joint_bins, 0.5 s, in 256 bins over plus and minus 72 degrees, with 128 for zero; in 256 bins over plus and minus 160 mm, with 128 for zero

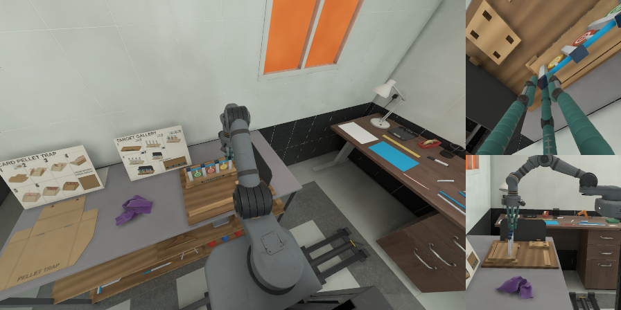R joints -2 11 58 74 -16 55 -25, 672 -71 159, 1 -1 -100, -4 100 -1, 25. Torso joints 886. Base. Camera 15 142 920, 64 -23 -73, -34 -94 0

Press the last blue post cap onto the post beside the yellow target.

128 128 127 128 128 129 128 0 128 128 128 128
